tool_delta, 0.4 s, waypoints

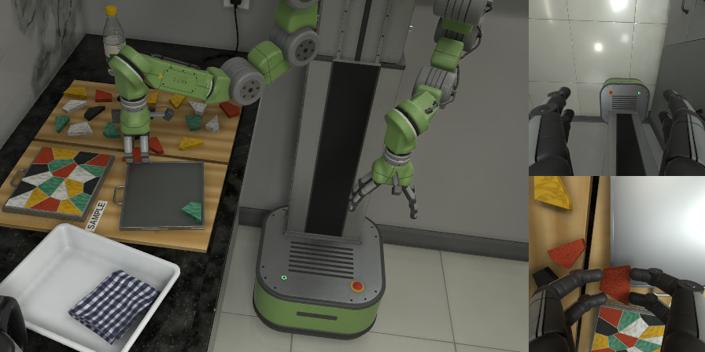R -251 921 1102, -1 100 1, 14 1 -99, 32, tips 19 -24 130, 18 23 131, -18 23 130, -18 -22 131. L 353 952 995, 0 100 0, -99 0 10, 126, tips 18 74 147, 18 -74 147, -18 -74 147, -18 74 147. Base. Camera 978, 4 66 75, 100 -7 0

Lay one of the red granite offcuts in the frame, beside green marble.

R550656498498501505485t500502499i500494498m500495498r500505498 L500500500500500500500 B500500500
